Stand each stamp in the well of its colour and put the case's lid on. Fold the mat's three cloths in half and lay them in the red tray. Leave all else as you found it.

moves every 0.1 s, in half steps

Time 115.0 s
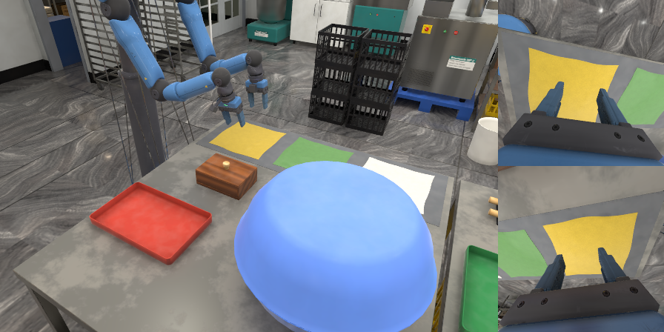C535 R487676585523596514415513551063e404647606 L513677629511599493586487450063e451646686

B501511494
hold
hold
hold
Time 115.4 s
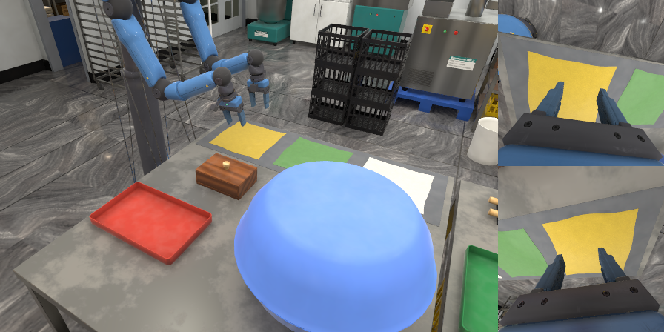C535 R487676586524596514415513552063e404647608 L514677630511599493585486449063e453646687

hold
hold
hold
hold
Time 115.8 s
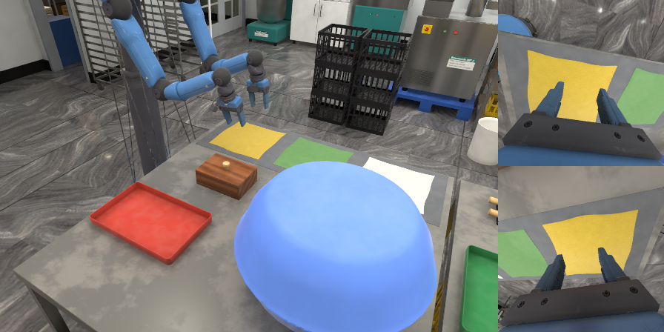C535 R487676585524596514415513552063e404647608 L514677630512599493585487449063e453646687

hold
hold
R499502499 L499502499
R497520500503500503500 L499520499503500503500
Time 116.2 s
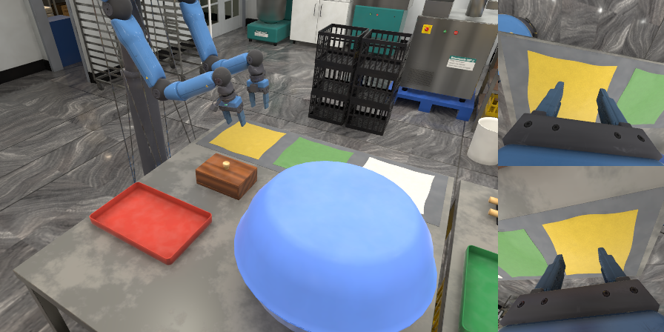C535 R487676585524596514415513552063e404647608 L513677630512599493585486449063e453646687

R496542501504500507500 L499542499504502507500
R494564500506502511500 L497562497506502511500
R493580496507502513500 L496578499507502513500
R493586496506500511500 L497584497507502510500
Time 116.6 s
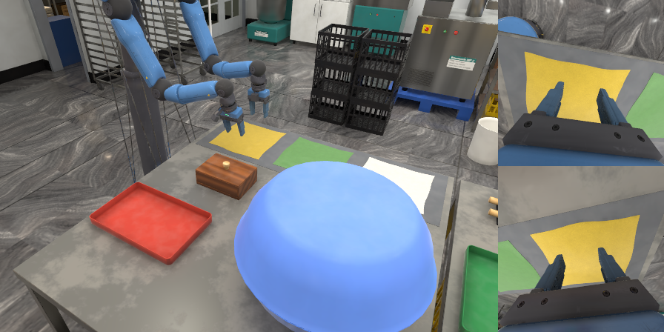C535 R486687585518597518415506553063e405647608 L513688629505600497585494448063e454645686

R493582499504500507500 L497580497506500508500
R494562500503500503500 L496562499
R497542500 L497544500
R500526500 L499528501
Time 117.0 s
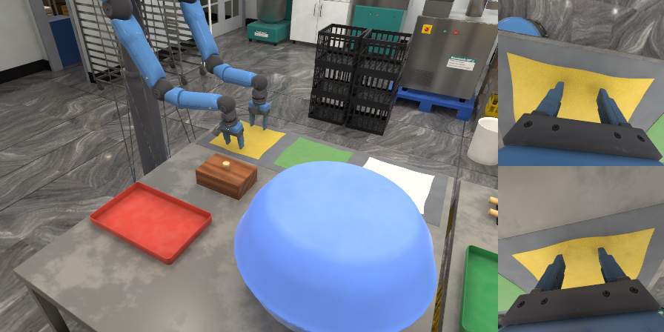C535 R485705585513597521415500553063e405646607 L512705629500600501585500447063e455644685

R501516501 L500516500
R500510500 L500510500
R500508500 L500508500
hold
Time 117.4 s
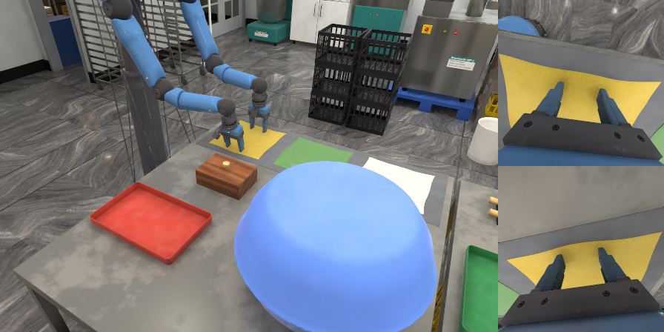C535 R485707585513597521415500553063e405646607 L512708629500600500585500447063e455644685

hold
L500502500
hold
R500504500
R500506500 L500504500
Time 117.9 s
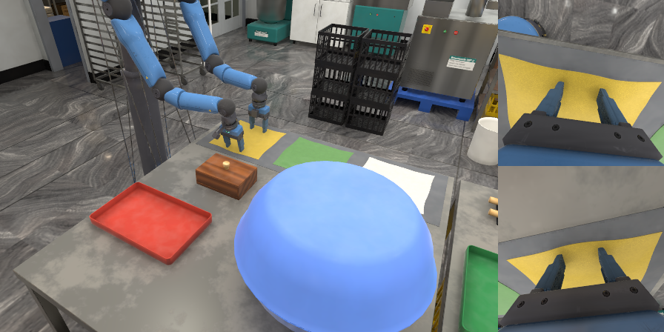C535 R485707585513597521415500553063e405646607 L512708629500600500585500447063e455644685

R500508500 L500506500
L500508500
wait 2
R500508500501502501493 L500508500500500500492
hold
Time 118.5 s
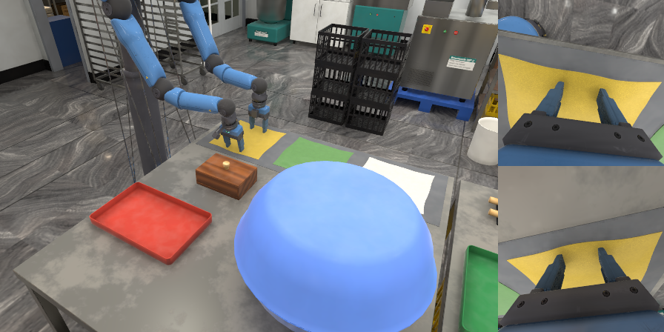C535 R485708585513597521415500553063e405646607 L512708629500600500585500447063e456644685

R500508500500500500500
hold
hold
hold
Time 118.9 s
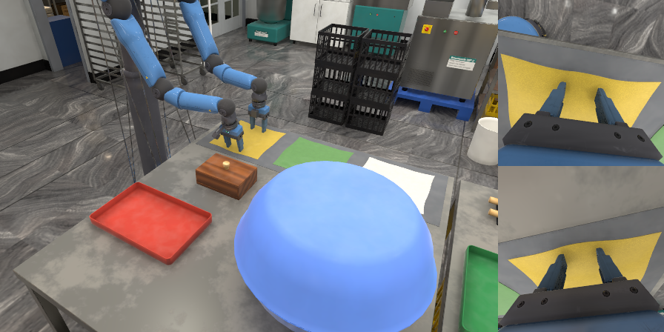C535 R485708585513597521415500553057e405646607 L512708629500600500585500447056e456644685

R500508500500500500492 L500508500499500501494
hold
hold
hold
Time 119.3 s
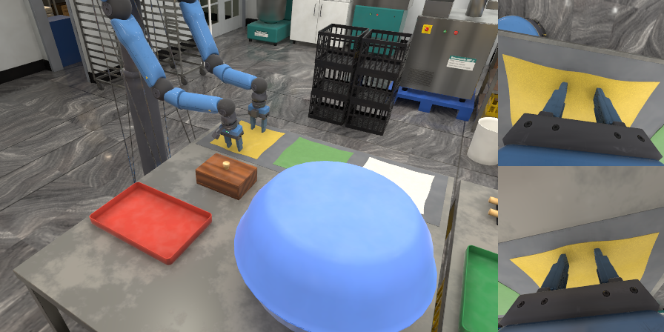C535 R485708585513597520415500553049e405646607 L512708629500600500585500447050e456644685

R500508500501500501494 L501508499500500500492
hold
hold
hold
R500508500500500500492 L503508500500500500493
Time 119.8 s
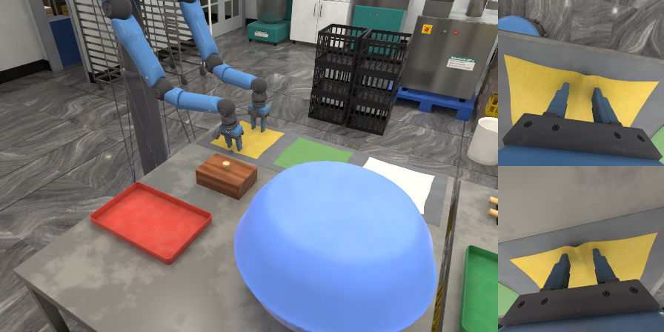C535 R485708585513597521415500553044e405646607 L512708629500600500585500447043e456644685

hold
hold
hold
R501508499500500503494 L500508500500500500492
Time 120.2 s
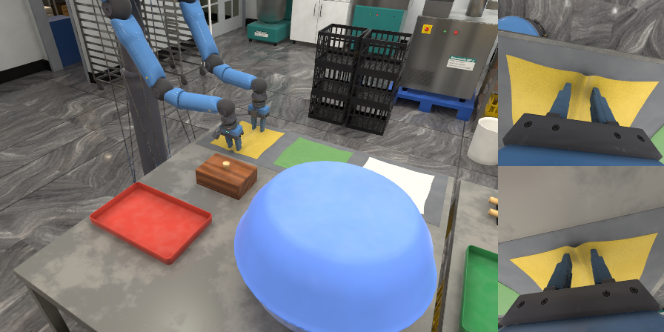C535 R485708585513597521415500553037e405646607 L512708629500600500585500447037e456644685

hold
R500508500500500500500
hold
R500508500500500500492 L501508499500500500494
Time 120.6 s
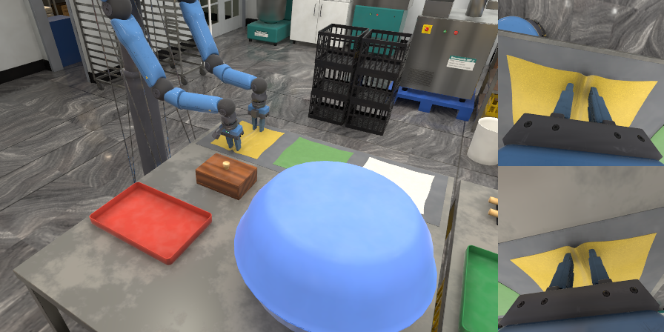C535 R485708585513597520415500553025e405646607 L512708629500600500585500447025e455644685

hold
R500508500501500501494 L503506500499500501492
hold
R501508499
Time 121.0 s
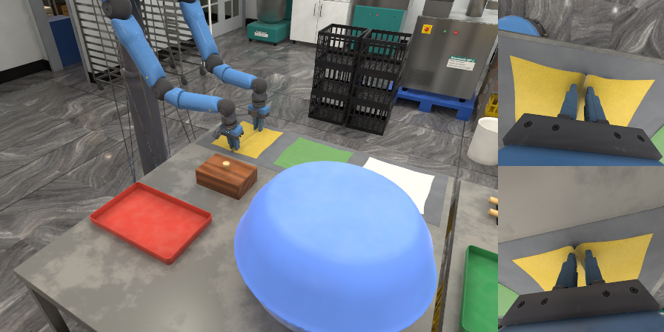C535 R485708585513597521415500553018e405646607 L512708629500600500585500447017e456644685

R501508499500500500492 L500508500500500500493
hold
R500508500500500500496 L500508500500500500496
hold
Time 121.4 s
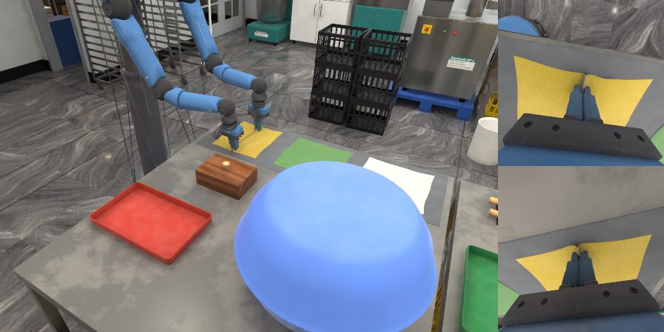C535 R485708585513597520415501553005e405646607 L512708629500600500585500447005e455644685

R500508500501500501495 L503508500500500500495
hold
hold
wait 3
R499500501 L503498500
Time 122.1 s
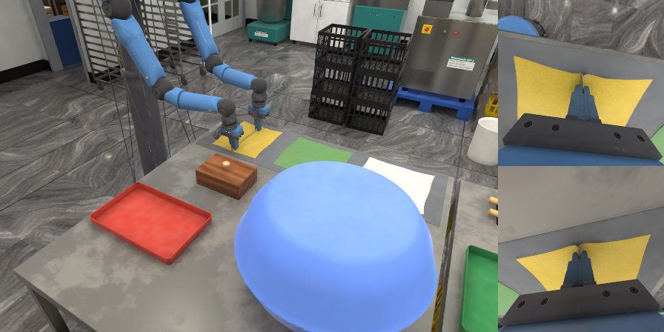C535 R485708585513597521415500553002e405646607 L512708629500600500585500447002e455644685

R499492501 L503490500
R500478500 L500476500
R500464500 L499464501
R499454501 L499456501
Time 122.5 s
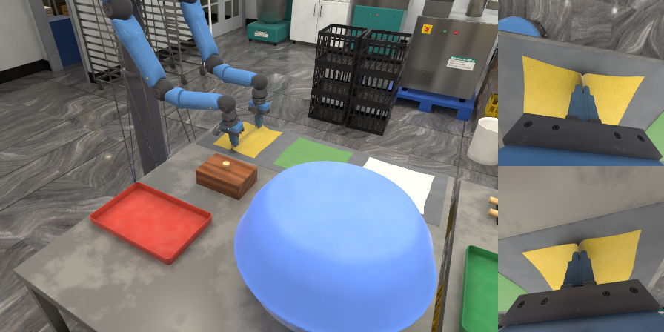C535 R485702585513597521415500553002e405646607 L512703629500600500585500447002e455644685

R499450501 L500450500
R500448500499500499500 L501448499
R501448499497500497500 L501448499499500499500
R501448499496500496500 L501448499497500494500
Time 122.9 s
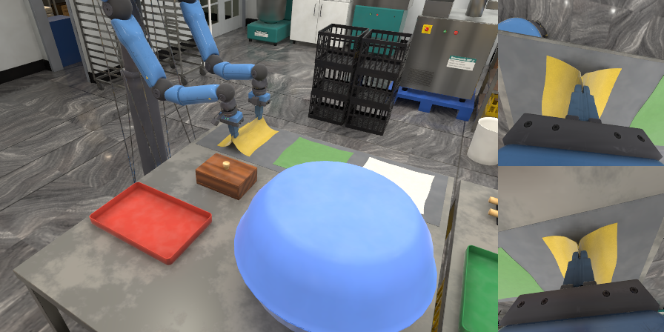C535 R485692585514597520415502553002e405646607 L512692629501600499585499447002e455644685

R501448499497500494500 L500448500496500493500
R500448500497500492500 L500448500494500492500
R501450499496500490500 L501450499496500490500
R501456499494500492500 L501456499497500492500
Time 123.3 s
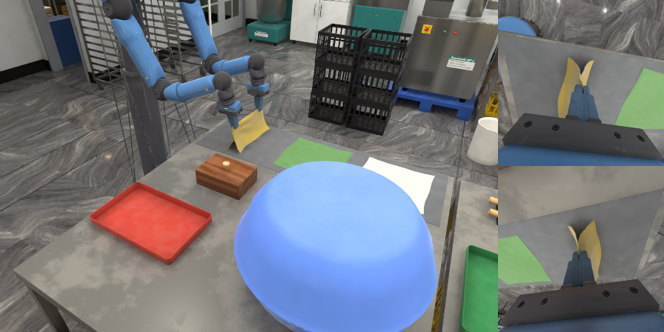C535 R485680585520597517416508553002e404647607 L513681629507600496585491448002e454645686

R501464499496500493500 L503464497496500493500
R500474500496500496500 L503474500496500496500
R500482500497500497500 L501482501497500497500
L500490500
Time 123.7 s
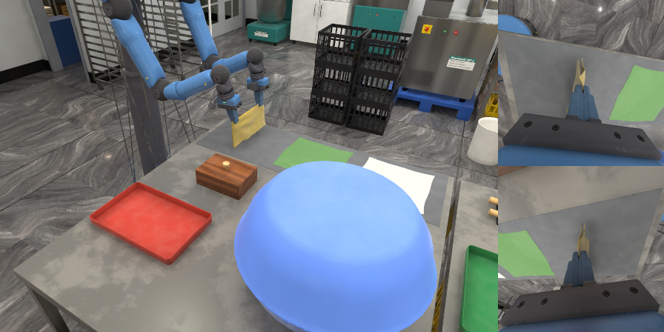C535 R485674585524596514416513553002e404647608 L513674629511599493584487448002e454645686

R500496500
hold
hold
hold
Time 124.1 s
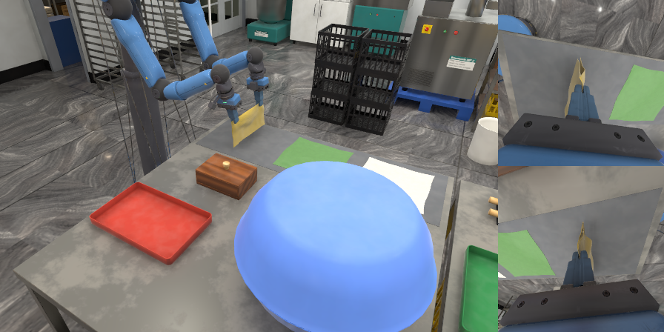C535 R485673584524596514416513553002e404647608 L513674628511599493584487448002e454645686

R500500500
hold
R500500500
hold
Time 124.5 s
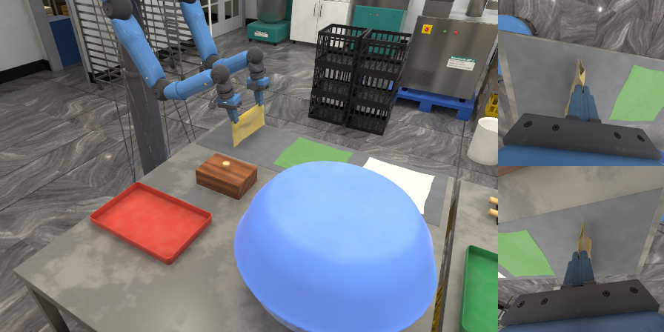C535 R486673584524596514416513553002e404647608 L513674628511599493584487448002e454645686

hold
hold
hold
hold
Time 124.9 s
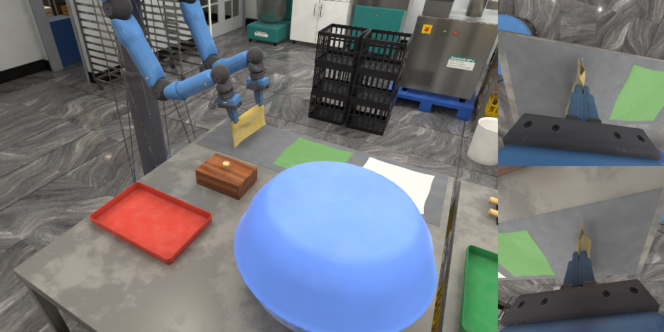C535 R486673584524596514416513553002e404647608 L513674628511599493584487448002e454645686

hold
hold
hold
hold
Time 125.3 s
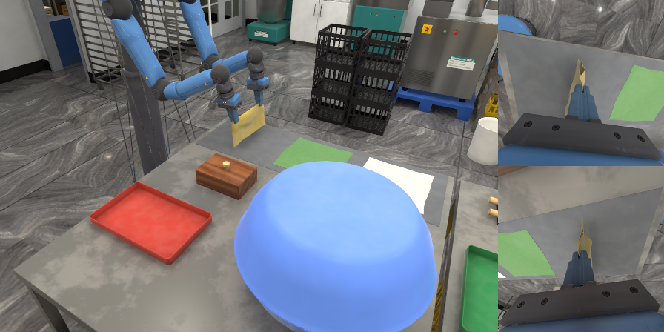C535 R486673584524596514416513553002e404647608 L513674628511599493584487448002e454645686

hold
hold
hold
hold
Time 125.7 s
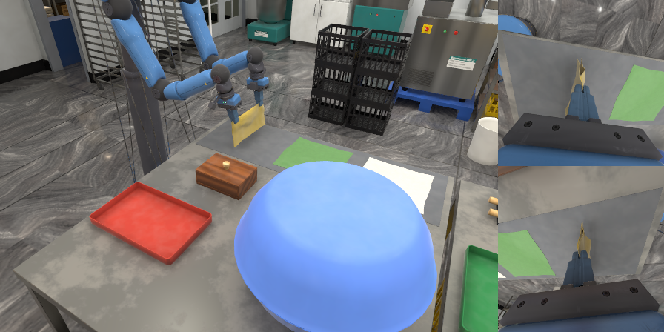C535 R486673584524596514416513553002e404647608 L513674628511599493584487448002e454645686

hold
hold
hold
hold
R506494508499502499500 L511494505500504497500
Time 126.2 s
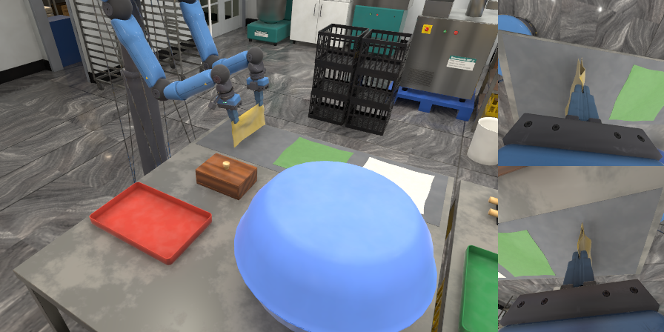C535 R486673584524596514416513553002e404647608 L513674628511599493584487448002e454645686

R516490518499506499500 L524488512500508497500
R523484528497510497500 L539484518499510499500
R530480538499512496500 L550480523497512497500
R539476546499514496500 L560476530497514497500
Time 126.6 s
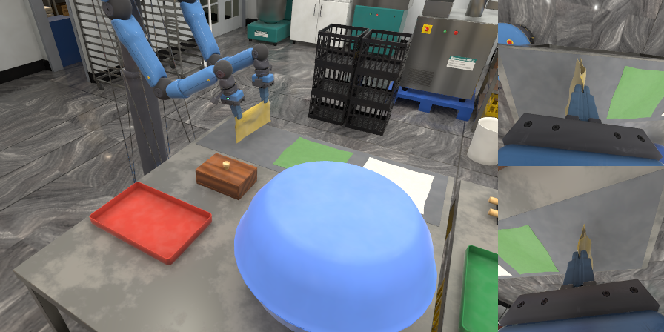C535 R490670590527596511420516558002e406646610 L521671632512599491580485442002e458643686

R543472550497516497500 L569474533499516496500
R545470554497518497500 L571470533499518496500
R546470556497520497500 L571470533497520497500
R546470558499520496500 L570470534497520497500
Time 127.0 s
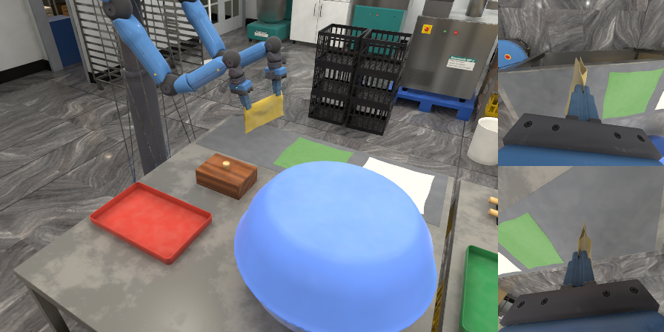C535 R499665600529596505428518567002e413643615 L535666638513598488572482433002e468638687

R544472561500520497500 L567472537497520497500
R539474566499520499500 L564474540499520496500
R540474569499520499500 L562474540500520497500
R537476571500520500500 L559474543500520500500
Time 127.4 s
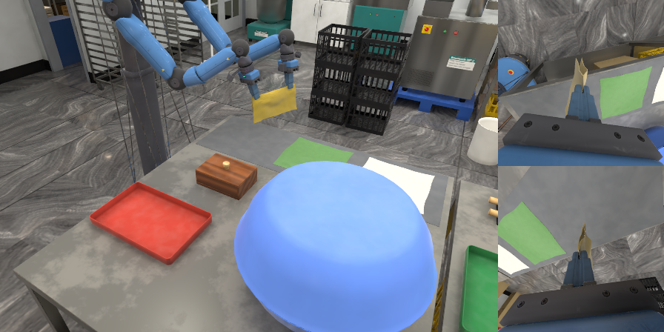C535 R510658616531595499441520578002e421639622 L551659648512598484559480422002e478632690

R534476574501520501500 L555476544501520501500
R533478576501520501500 L552478544503520500500
R533480573503520500500 L550480543503518500500
R530482564503516500500 L545482537503516500500
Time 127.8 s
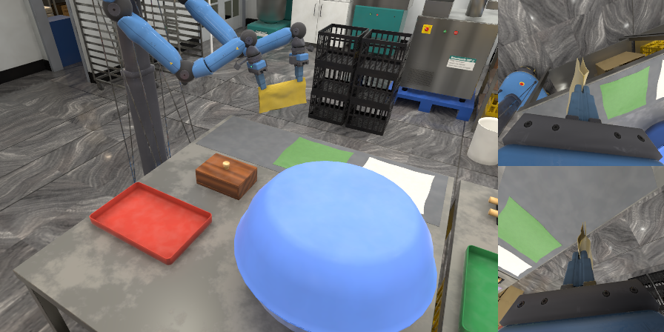C535 R518654633530595495454519587002e428632630 L564654657509598484547482413002e488624693

R524484553503514500500 L536484532501514499500
R516488541501512501500 L526488522500512500500
R510492527500508500500 L516492515500508500500
R504496513 L507494507
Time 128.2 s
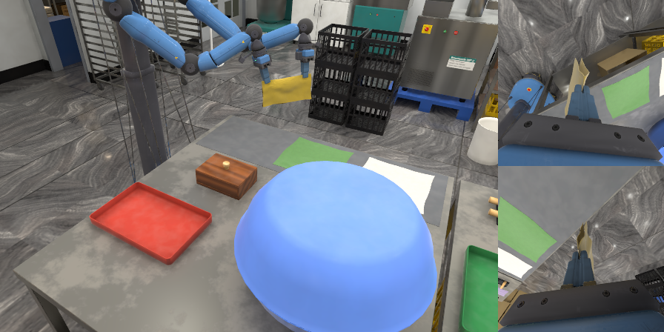C535 R522651643529596494461518591002e433627635 L570652663507598484539482410002e493618695

R500498503 L501498501
hold
hold
hold
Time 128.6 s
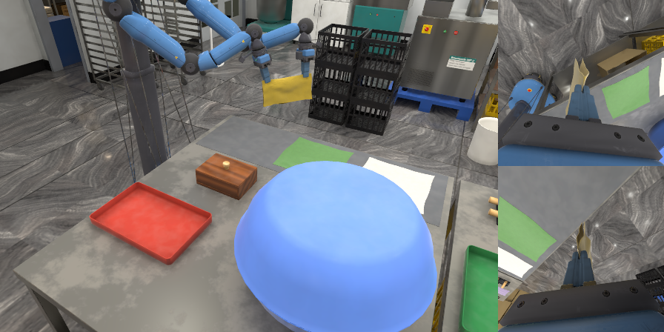C535 R522651643529595494462518591002e433627636 L570652663507598484539482409002e493618695

B500499498
B500493490
B501483476
B501473461
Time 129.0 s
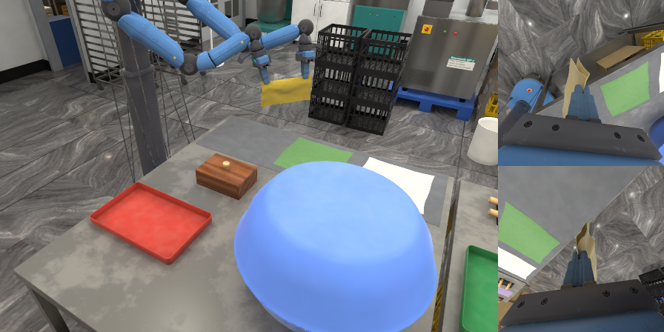C535 R521651639529595492464518591002e430627631 L569652658507598483537482409002e492618688

R494498486503500500500 L494496486503502500500 B501464448
B500457438
B500454433
B500453431
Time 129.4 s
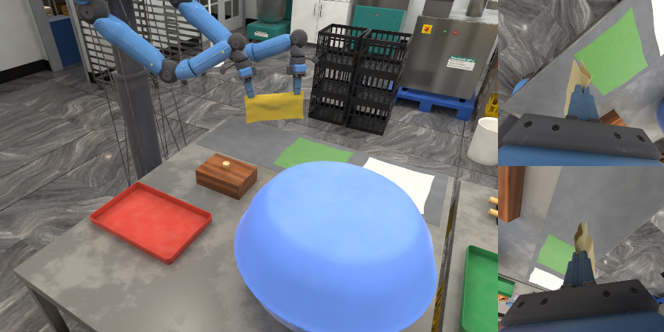C535 R499651594527596488482517597002e410627607 L550652603503599483517483403002e482618652

B500455433
B499458438
B499464446
B500472457
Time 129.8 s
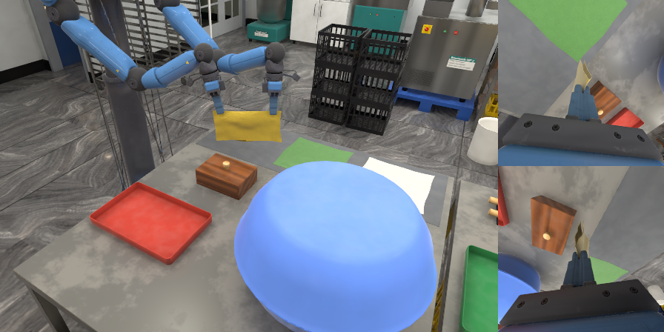C535 R469651557524596483501517599002e384627586 L521652556500599483499483401002e464618617

B501481470
B501491485
B502497493
B506495489
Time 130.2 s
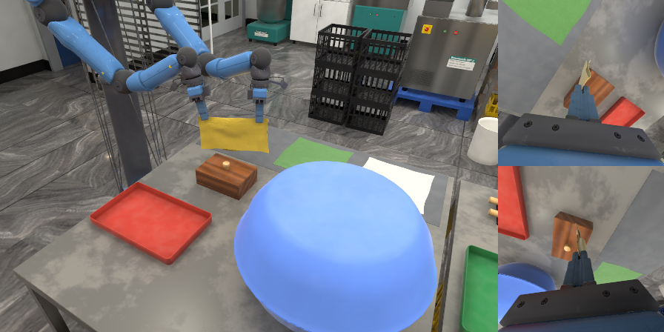C535 R458651546523596482507517598002e376627581 L510651542499599483492483402002e457618607

B512489478
B517483468
B521478458
B524474451
